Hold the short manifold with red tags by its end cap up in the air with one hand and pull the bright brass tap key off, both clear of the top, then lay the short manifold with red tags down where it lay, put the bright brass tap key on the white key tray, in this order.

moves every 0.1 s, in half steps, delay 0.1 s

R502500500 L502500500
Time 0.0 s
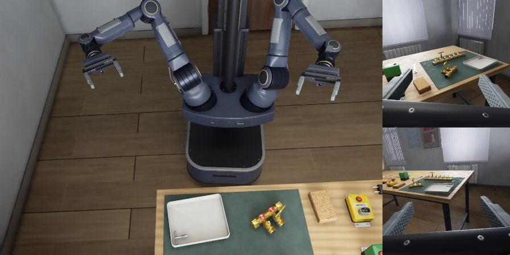C554 R407729474547507412412502453110e443719572 L600725444457507410412518543110e593708567

R502496500 L502496500
R502486498e500488500 L502488500e500488500
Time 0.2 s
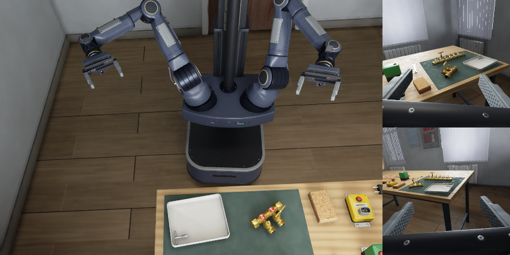C554 R407729474547507412412502453110e443719572 L600725444457507410412518543110e593708567

R500474498e500472500 L500476498e500472500
R500462498e500460500 L500464498e502460500
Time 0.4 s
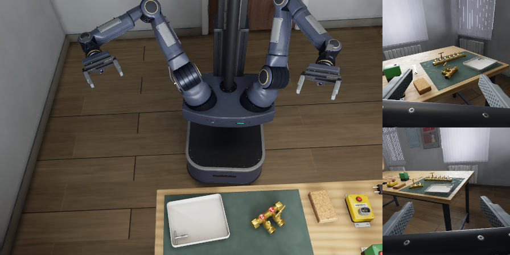C554 R407726474547507412411502454110e443717572 L600722444457507410412518543110e593706567

R502452500e500454500 L502452498e500456500
R502442500e502452498 L502442500e496456500
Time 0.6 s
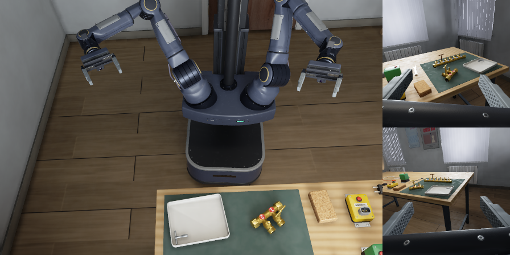C554 R407722474547507412412502453110e443715572 L600719444457507410412518543110e593704567

R502446500e502454498 L502446500e496456500
R500454498e500456500 L500456500e500458500
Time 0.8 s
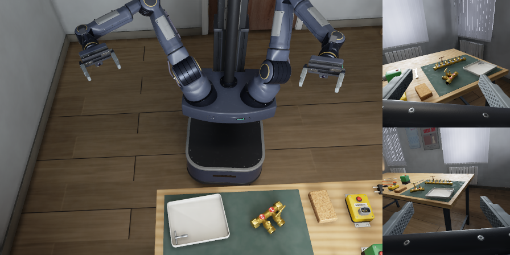C554 R407715474547507412412502453110e443707572 L600712444457507410412518543110e593697567

R500456500e500456500 L500458500e502456500
R500456500e500456500 L502458500e500456500
